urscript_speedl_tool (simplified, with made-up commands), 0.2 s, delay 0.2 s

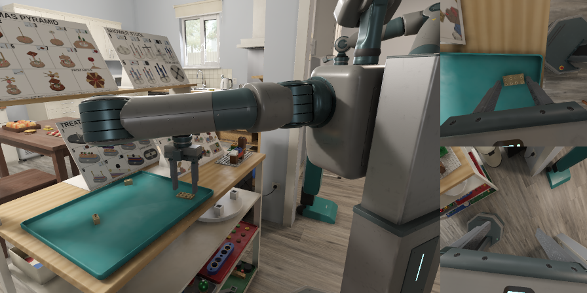R 581 153 1256, 0 100 0, 91 0 42, 128. L -134 416 827, 0 100 0, 93 1 -37, 70. Base. Camera 458, 0 30 95, 100 1 0

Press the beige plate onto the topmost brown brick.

right: speedl(in_tool([0.000, 0.000, 0.000, 0.00, 0.00, 0.00]), a=5)
right: rq_move(0)
left: speedl(in_tool([-0.003, -0.003, 0.027, 0.00, 0.00, 0.00]), a=5)
left: rq_move(116)
set_base([0.000, 0.000, 0.00])
